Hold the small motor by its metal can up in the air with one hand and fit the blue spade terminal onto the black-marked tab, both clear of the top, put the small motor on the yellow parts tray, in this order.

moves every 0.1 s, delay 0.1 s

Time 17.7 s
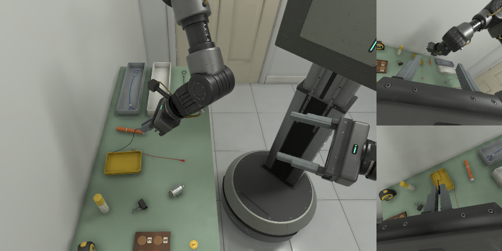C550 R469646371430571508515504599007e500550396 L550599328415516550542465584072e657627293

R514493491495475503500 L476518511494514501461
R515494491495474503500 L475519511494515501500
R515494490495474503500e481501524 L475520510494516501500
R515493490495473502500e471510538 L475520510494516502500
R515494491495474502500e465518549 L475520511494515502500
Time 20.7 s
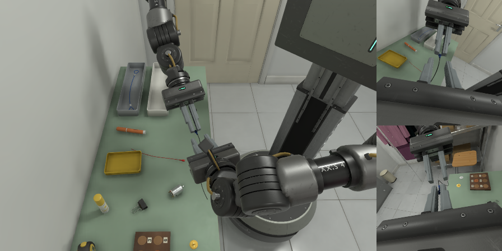C550 R508631356533543416406510468007e475571469 L511631350473535590594490532025e591587307

hold
hold
hold
hold
hold
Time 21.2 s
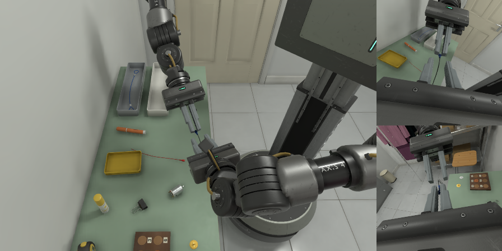C550 R509631356533543416406510468007e475571469 L511631350473535590594490532025e591587307

hold
hold
hold
hold
hold
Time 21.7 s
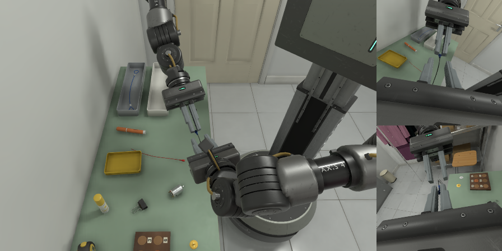C550 R509631356533543416406510468007e475571469 L511631350473535590594490532025e591587307

hold
hold
hold
hold
hold
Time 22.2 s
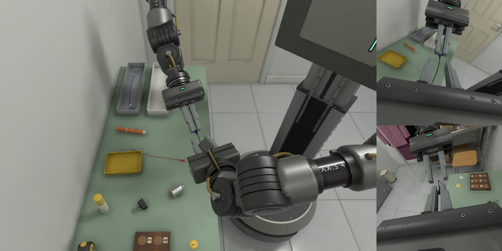C550 R509631356533543416406510468007e475571469 L511631350473535590594490532025e591587307

hold
hold
hold
hold
hold
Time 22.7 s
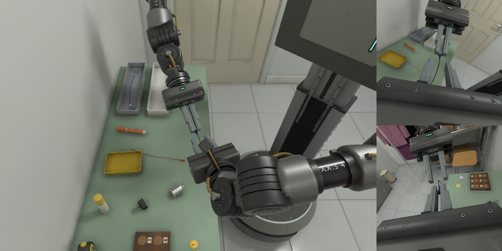C550 R509631356533543416406510468007e475571469 L511631350473535590594490532025e591587307

hold
hold
L500500501
L498502505500501501500
L497503510500502502500
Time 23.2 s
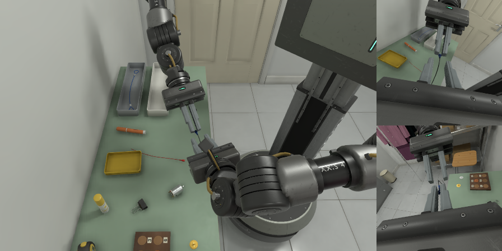C550 R509631356533543416406510468007e475571469 L511631350473535590594491532025e591587307

L496504512500502502500
L497504512
hold
L500501503
hold
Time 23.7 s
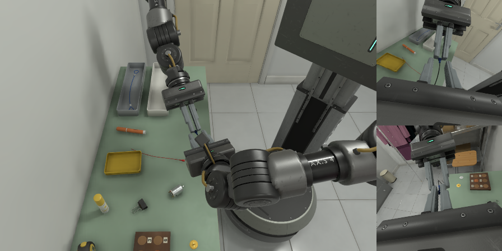C550 R508631356533543416406510468007e475571469 L509633355475535590595492530025e589588310

hold
hold
L500500500500500500474
hold
hold
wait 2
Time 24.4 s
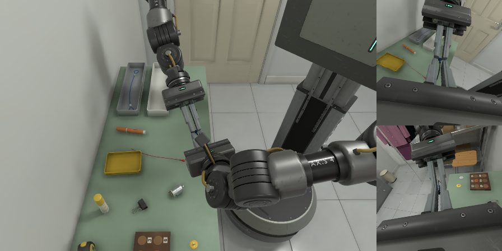C550 R509631356533543416406510468007e475571469 L509633355474535590595492530003e589588310

hold
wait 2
R500500500500500500540
R500500500500500500540
R500500500500500500540
R500500500500500500531
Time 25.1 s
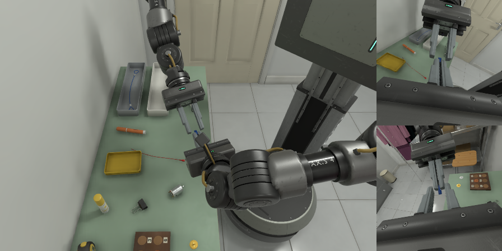C550 R508631356533543416406510468032e475571469 L509633355474535590595492530003e589588310

hold
hold
R501499500
hold
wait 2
Re501506502
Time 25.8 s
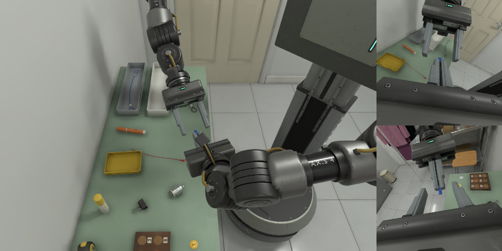C550 R509631356533543416406510468056e475571469 L509633355474535590595492530003e589588310

Re501512508
Re502518511
Re503522511
Re504522509
Re504522508
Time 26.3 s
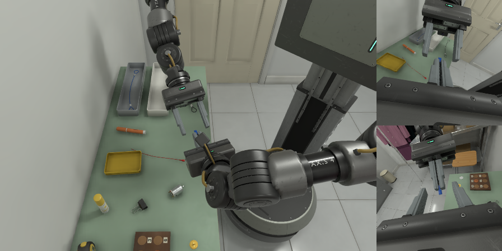C550 R509631356533543416406510468056e476580473 L509633355474535590595492530003e589588310

Re505523507
R500500500e505522506
Re505521505
Re505520504
R500499501e506521504
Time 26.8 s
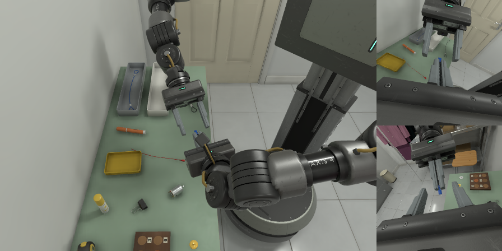C550 R509631356533543416406510468056e478589476 L509633355474535590595492530003e589588310

R497496509e505510512
R493491519e504497521
R488492525501504500500
R485498525504510500500
R486513512506517499500
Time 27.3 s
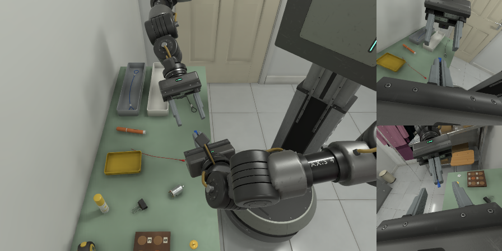C550 R504628364528545415404511474056e481591486 L509633355474535590595492530003e589588310

R489526495508522499500
R492536484510525499500
R492538481511526499500
R493539482510526499500
R493539484510527499500
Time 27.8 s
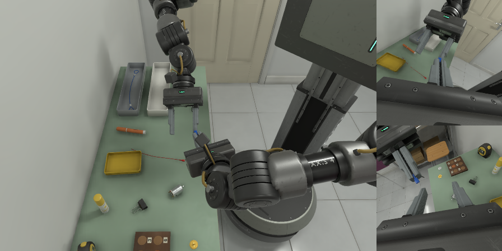C550 R500642360498556417402514512056e481597480 L509633354474535590595492530003e589588310

R494538486510527499500
R494538485511526500500
R494538485511526500500
R494538485510526500500
R494537485510526500500e520520430
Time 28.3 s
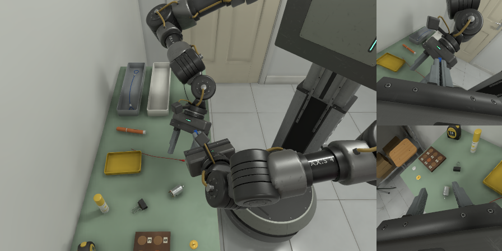C550 R496662353465570437417509556056e483608455 L509633355474535590595492530003e589588310

R495538486510526499500e528524430
R497542489508521500500e526522449
R499549494506513500500
R499546498503506500500
R500536500
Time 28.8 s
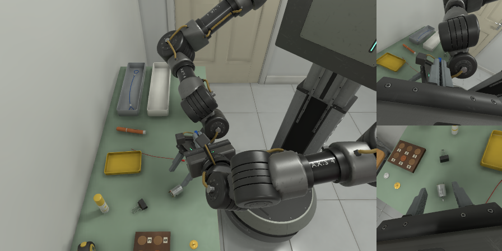C550 R494683347449576461440501580056e493618430 L509633354474535590595492530003e589588310

R500521500
R501509500500500500500
hold
hold
hold
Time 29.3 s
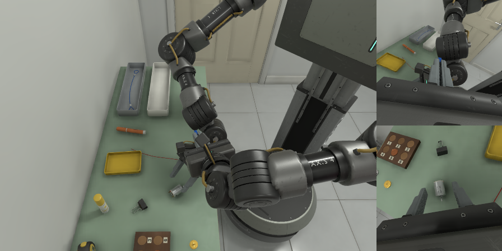C550 R494690347448576462441501581056e494618429 L509633355474535590595492530003e589588310

hold
hold
R500506499
R501513497
R500518497501499501500
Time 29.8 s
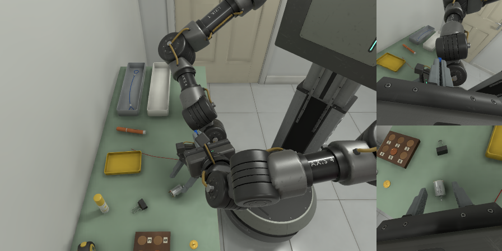C550 R494692347448577462441501581056e494618429 L509633355474535590595492530003e589588310

R499518497
R498516498
R498513498
hold
R499502500
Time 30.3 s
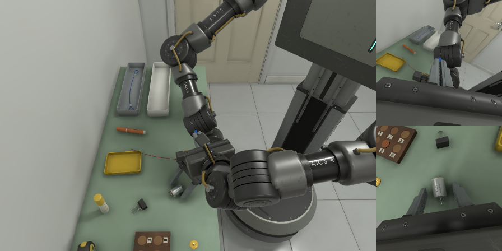C550 R494700346448576462440499580056e496619426 L509633355474535590595492530003e589588310

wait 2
R500500500
R500500500500500500460
R501500500500500500460
R501500500500500500460
R500500500500500500460
